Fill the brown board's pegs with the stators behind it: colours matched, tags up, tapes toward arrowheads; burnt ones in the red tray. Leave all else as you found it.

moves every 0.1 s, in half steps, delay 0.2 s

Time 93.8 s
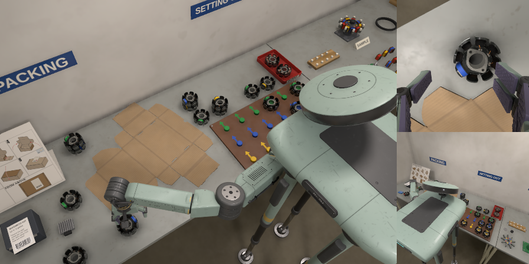C555 R434788353501600501403501477093e523734352

R496504501
hold
hold
R500500500500500500500
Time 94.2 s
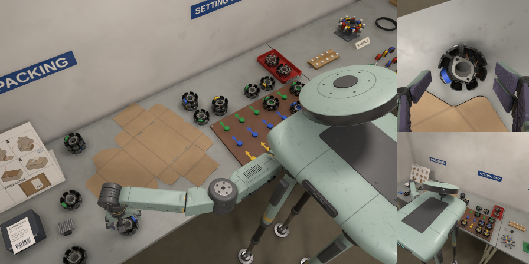C555 R431790351500600500405500470093e521734353

R500502500
R499520501
R499536501
R500540500
R500534500
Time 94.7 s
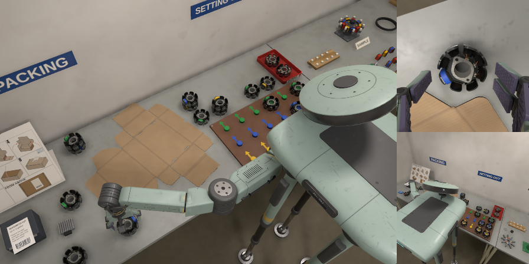C555 R431791351500600500404500470093e521735353

R500520500
R500506500
hold
hold
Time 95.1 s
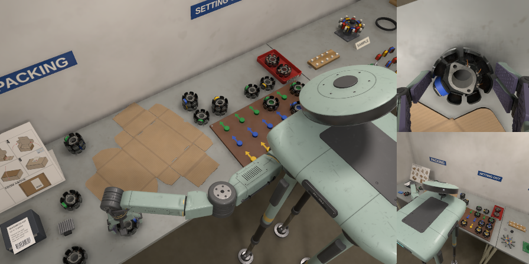C555 R431798351500600500404500470093e521738352

R500500500500500500479
hold
hold
hold
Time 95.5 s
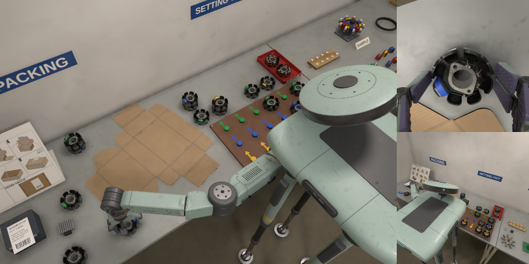C555 R431798351500600500404500470092e521739352

hold
hold
hold
hold
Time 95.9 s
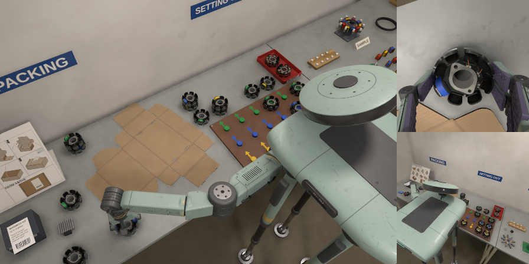C555 R431798351500600500404500470081e521738352

R500496500
R500480500
R501460501500502500500
R514440511500512500500
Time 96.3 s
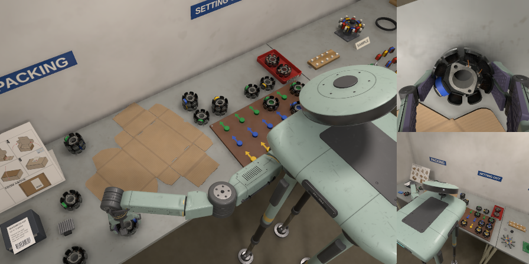C555 R431798351500600500404500470081e521738352

R533432524500526500500
R560446544500546500500
R579466563500564500500
R572484578501572499500
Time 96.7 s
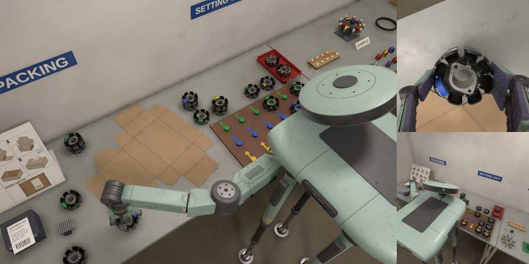C555 R436786355500600500401500484081e528730347

R558492593501578499500
R552496604500580497500
R555496607500578497500
R565494614501580499500
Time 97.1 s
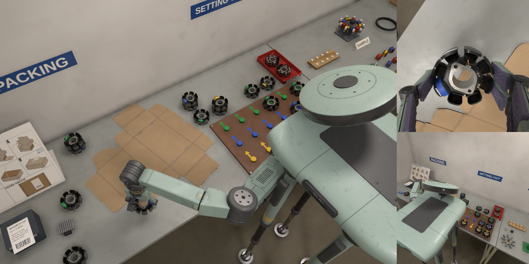C555 R450783373499600499408499538081e536727342

R575496612501578499500
R591496613501580499500
R602496607501578499500
R613496596501576499500
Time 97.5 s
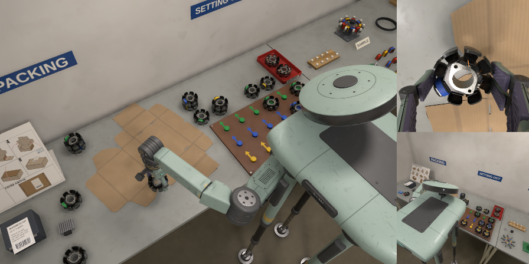C555 R466782397499600499446500584081e537726341

R624496590501578499500
R631496577500580497500
R631498563501580496500
R621498548501578496500
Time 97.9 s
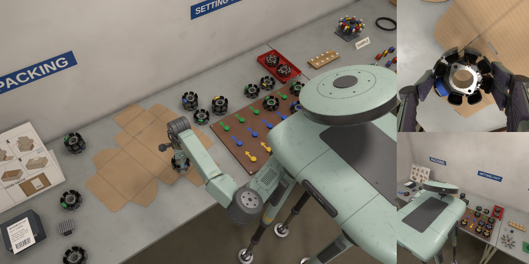C555 R491782418498600499501501600081e538726340

R605498535501578499500
R574498530501580499500
R549498533500578497500
R541500567500578497500
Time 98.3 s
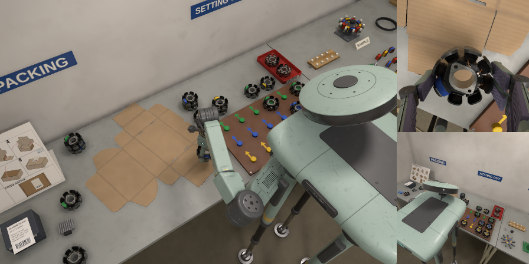C555 R515782427498600500557501582081e537729340

R547500607500578497500
R566500631500578500500
R585500633503576500500
R612500628501576499500
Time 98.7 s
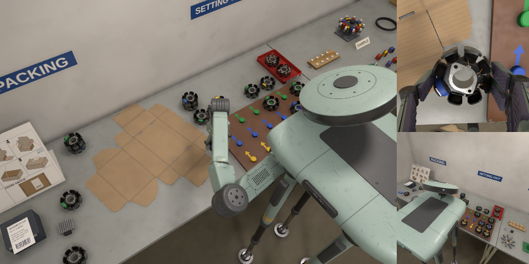C555 R524782441500600499591500542081e524730351

R635500623501578499500
R650500604501578499500e459484703
R654500580501578499500e484488694
R655500559503578497500
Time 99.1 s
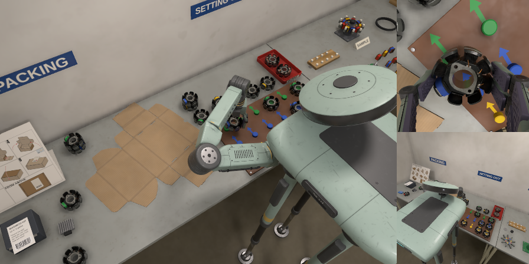C555 R551783471499600499598501478081e504724400

R648500537503576497500
R635502516501576499500
R623502505500578497500
R602502501500574497500
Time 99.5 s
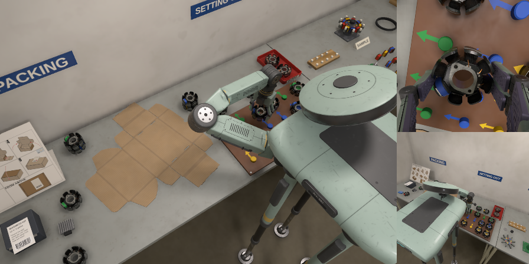C555 R579783482499600500574500433081e506721429

R588502502500570497500
R564504512501552499500
R540504519501532499500
R520500514499516499500
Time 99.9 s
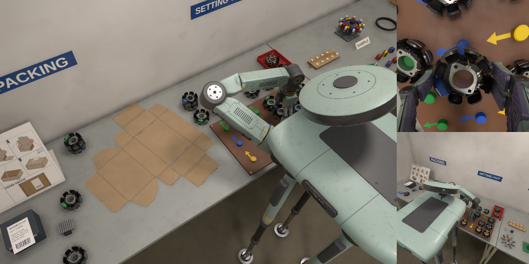C555 R603784482499600500526500403081e517722455

hold
R500498500
hold
R499502501
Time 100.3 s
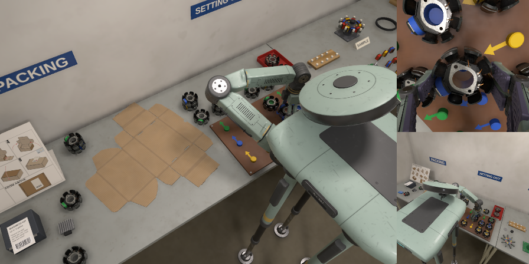C555 R608785485500600499510499401081e521723462

R499516501
R497532500
R499536499
R500532500
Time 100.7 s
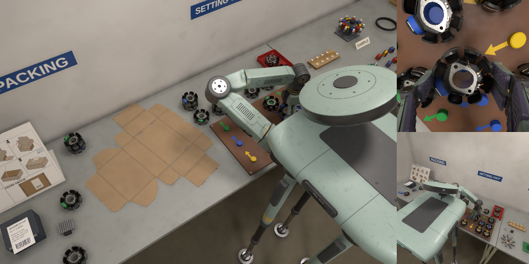C555 R608788485500600499511499401081e521725462

R500524500
R500518500
hold
hold
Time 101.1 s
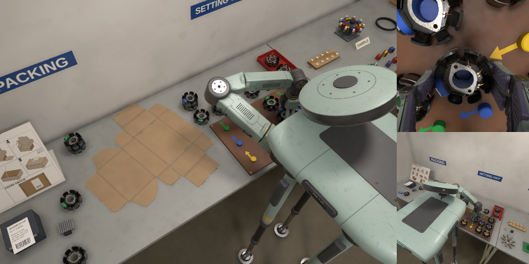C555 R608794485500600499511499401081e521727463

hold
R499502501501500501512
hold
R499500501500500500500
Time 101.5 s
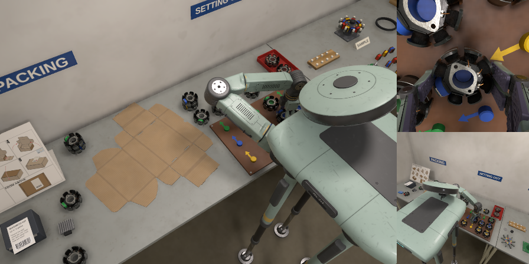C555 R608795485500600500511500401081e521727463

hold
hold
hold
R501490499
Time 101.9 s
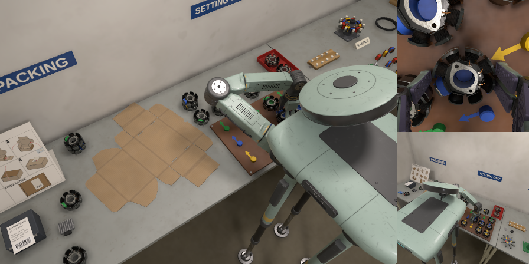C555 R608795485500600500511500401093e520727463

R501472499
R500462500
R499458501
R494468506500496500500
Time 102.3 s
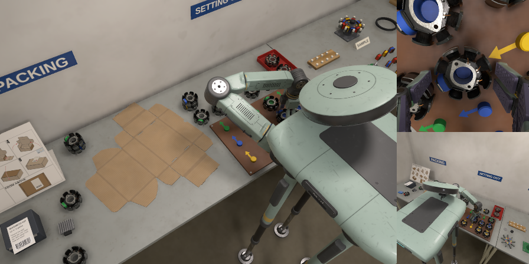C555 R608790485500600500511500401093e521725462

R487482516500486500500
R474492536500466500500
R454492564500444500500
R439492583500426500500
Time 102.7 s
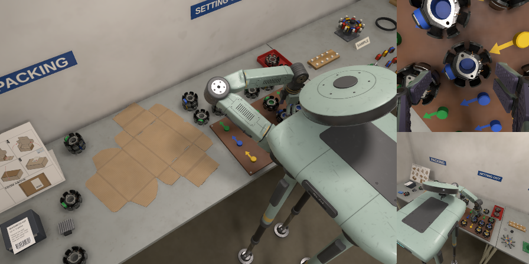C555 R605785489500600500523500403093e520723459

R431494592500416500500e487506485
R426496596500412500500e487528499
R428502597501412501500e496518504
R429510596501414501500
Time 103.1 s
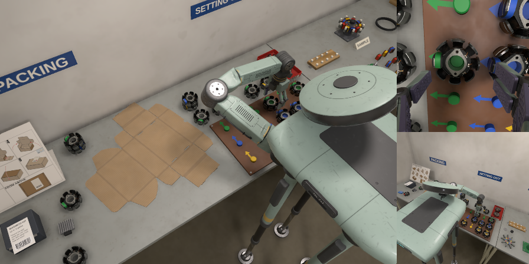C555 R591784508501600499574499432093e517724456

R433518591501418501500
R440524579501430501500
R460524553501452501500
R479518530501472501500
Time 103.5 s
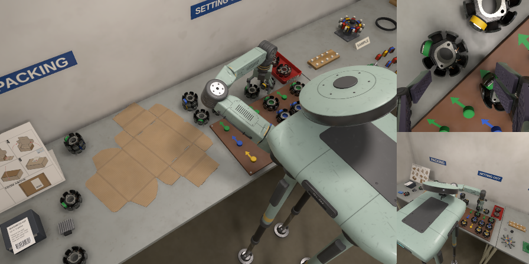C555 R576787527501600499599499486093e518725458

R493508513
hold
hold
R501518499
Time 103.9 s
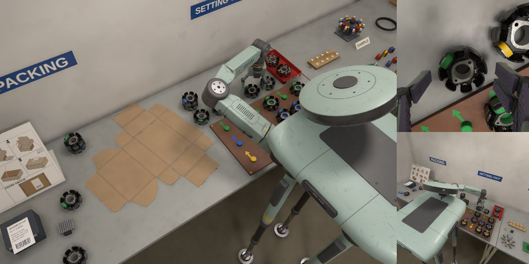C555 R573790531500600499600500499093e519725460

R500538497
R499542499
R500534500
R501520499
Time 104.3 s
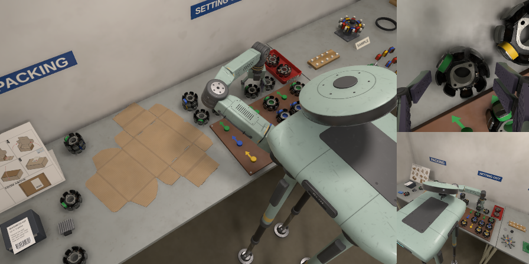C555 R573795531500600499600500499093e518727460

hold
hold
hold
R500500500500500500479
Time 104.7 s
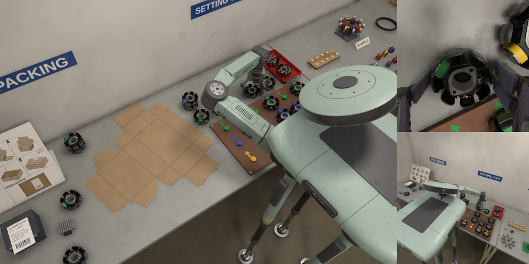C555 R573798531500600500600500499093e518729460

hold
hold
hold
hold
hold
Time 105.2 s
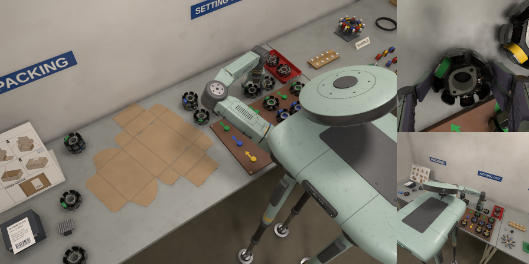C555 R573798531500600500600500499082e518729460

hold
hold
R500496500
R500480500
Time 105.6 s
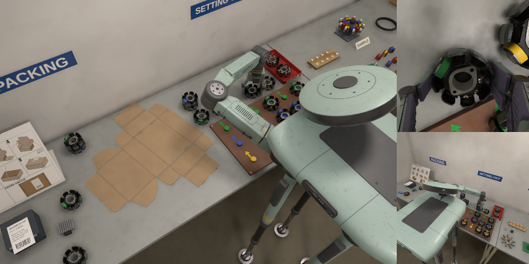C555 R573798531500600500600500498081e518729460

R501460501
R503442500
R510432498500502500500
R532446490500510500500
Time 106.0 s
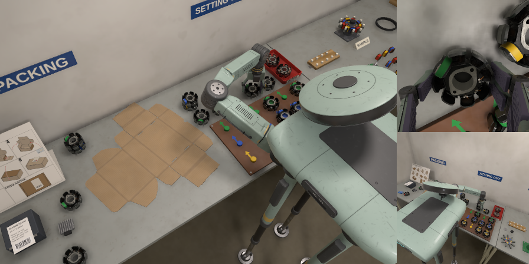C555 R573795531500600499600500499081e518727460

R563464484501518501500
R599482473501526501500
R618492467500532500500
R625500466499534499500
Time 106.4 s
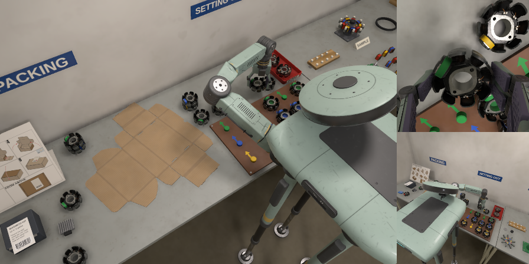C555 R581783529500600500600500491081e521722461

R621504464499532499500
R590508473500524500500
R555508484501514499500
R525504494500506497500
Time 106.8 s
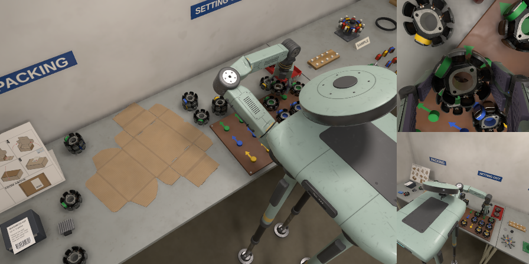C555 R609784521499600500594501465081e534720474

hold
hold
hold
hold
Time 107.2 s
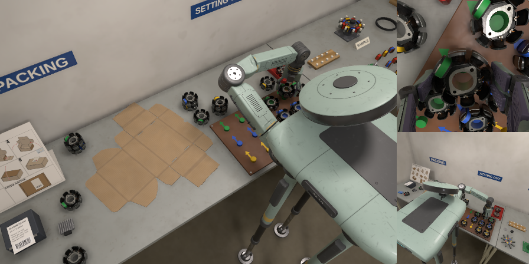C555 R614785520500600500592500461081e535721475

R500516500
R500536500
R500540500
R500534500
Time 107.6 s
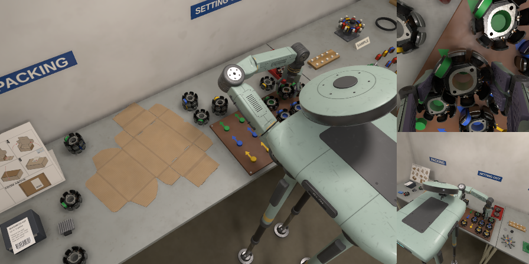C555 R614789520500600500592500462081e535722476

R500524500
R500516500
R499512501
hold
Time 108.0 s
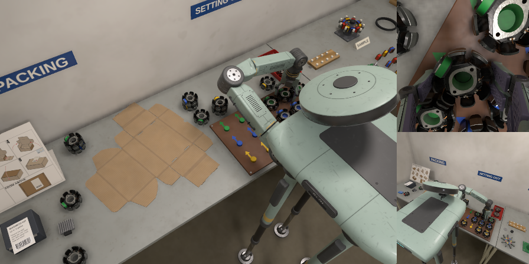C555 R614794519500600500592500461081e535725477

hold
R499500501500500500512
hold
hold
hold
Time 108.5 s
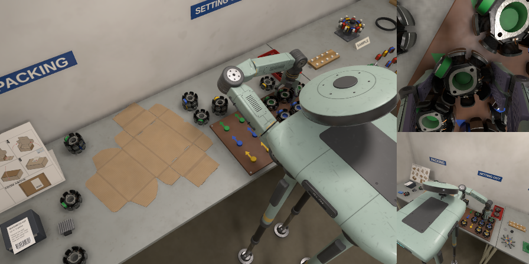C555 R614795519500600500592500461081e535725477

hold
hold
R500490500
R500474500
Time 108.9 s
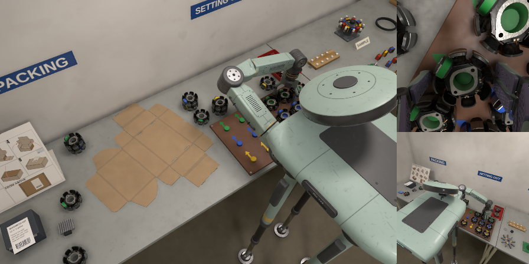C555 R614795520500600500592500461093e535725477

R500460500
R500456500
R496466504
R492484511500494500500
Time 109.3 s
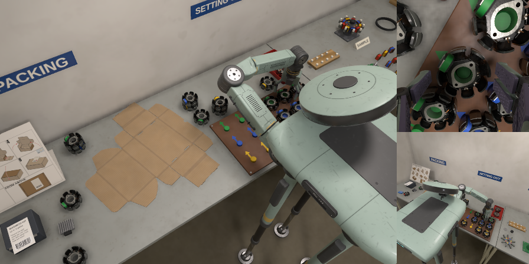C555 R614788520500600500592500461093e535722476

R476494533500484500500
R457494561500470500500e496508501
R440500584500460500500
R433512591500456500500
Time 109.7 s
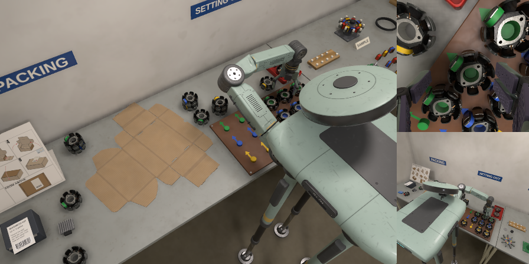C555 R609785527500600500596500473093e535722475

R439520583501460501500
R458522557501470501500
R479518533501484501500
R492510514
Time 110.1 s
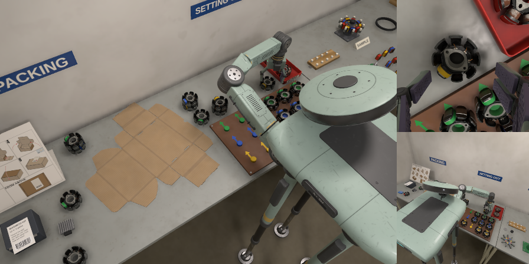C555 R597788543500600499600500499093e535724477

hold
hold
R501518499
R501536499
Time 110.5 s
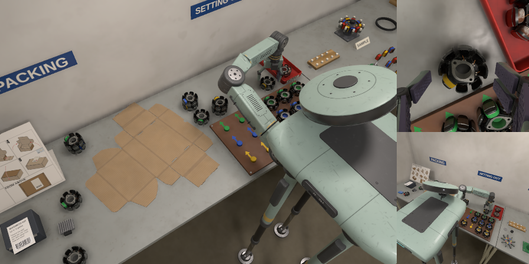C555 R595790545500600500600500504093e536725478

R500542500
R500534500
R501518501
hold
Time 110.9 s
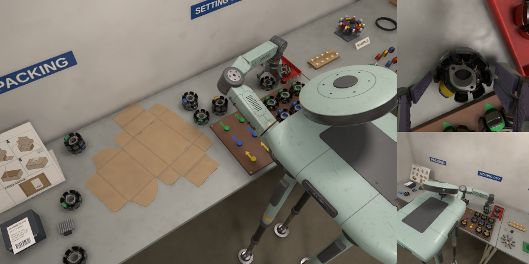C555 R596798545500600500600501503093e535729479

R500500500
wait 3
R500500500500498500479
hold
hold
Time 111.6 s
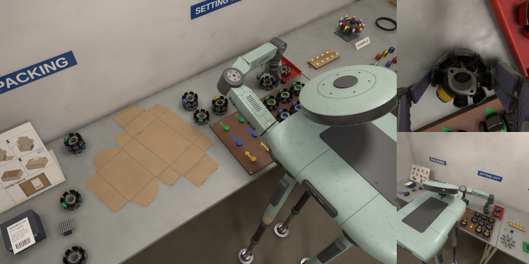C555 R596798545500600500600500504093e535729479

hold
hold
hold
hold
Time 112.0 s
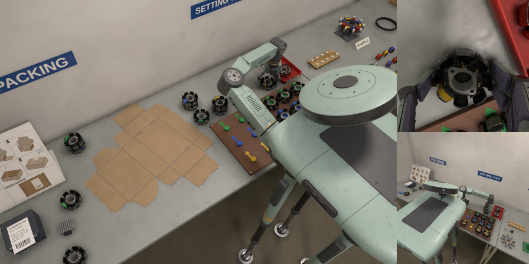C555 R596798545499600500600501504082e535729479

hold
R500490500
R500472500
R507446498500504500500
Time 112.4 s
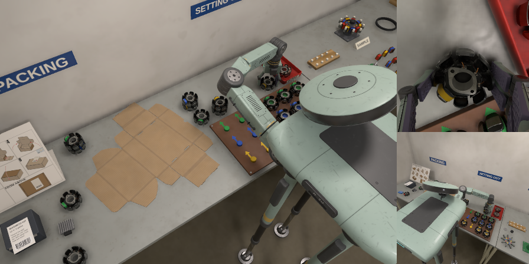C555 R596798545500600500600500504082e535729479

R524422495500510500500
R554416491500522500500
R592426483500538500500
R614454477500548500500
